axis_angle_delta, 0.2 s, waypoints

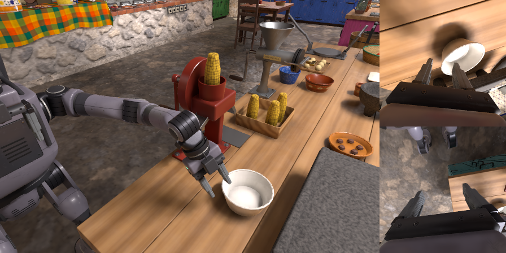R 340 24 1130, 0 0 -100, 0 100 0, 94. L 673 348 944, 41 18 -89, 32 89 33, 49. Camera 885 -44 1445, -51 65 -57, 79 61 -1

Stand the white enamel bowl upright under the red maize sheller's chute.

left position: 1.4 0.0 -0.8
